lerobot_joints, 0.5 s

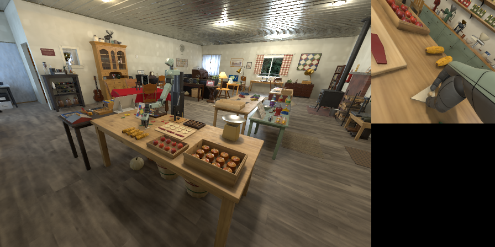R joints -16 42 58 6 -63 -11, 803 245 27, 1 -1 -100, 90 43 1, 9, tips 19 36 149, 21 76 150, 8 52 89, -13 48 79. Torso joints 598. Base. Camera 1854 1596 756, -76 -53 -38, -59 81 3
{"j1.pos": -15.9, "j2.pos": 42.0, "j3.pos": 57.7, "j4.pos": 5.9, "j5.pos": -62.7, "j6.pos": -10.6, "grip.pos": 8, "thumb_x.pos": 19.0, "thumb_y.pos": 36.1, "thumb_z.pos": 148.8, "index_x.pos": 21.0, "index_y.pos": 76.3, "index_z.pos": 150.0, "middle_x.pos": 7.5, "middle_y.pos": 52.1, "middle_z.pos": 89.2, "ring_x.pos": -13.2, "ring_y.pos": 48.4, "ring_z.pos": 79.4, "t1.pos": 598.1, "forward.pos": 0.0, "left.pos": 0.0, "turn_left.pos": 0.0}

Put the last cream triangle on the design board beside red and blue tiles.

{"j1.pos": -15.9, "j2.pos": 42.0, "j3.pos": 57.7, "j4.pos": 5.8, "j5.pos": -62.8, "j6.pos": -10.6, "grip.pos": 2, "thumb_x.pos": 19.5, "thumb_y.pos": 41.4, "thumb_z.pos": 148.0, "index_x.pos": 21.1, "index_y.pos": 68.9, "index_z.pos": 150.2, "middle_x.pos": 7.4, "middle_y.pos": 51.9, "middle_z.pos": 88.9, "ring_x.pos": -13.3, "ring_y.pos": 48.9, "ring_z.pos": 79.6, "t1.pos": 598.0, "forward.pos": 0.0, "left.pos": 0.0, "turn_left.pos": 0.0}
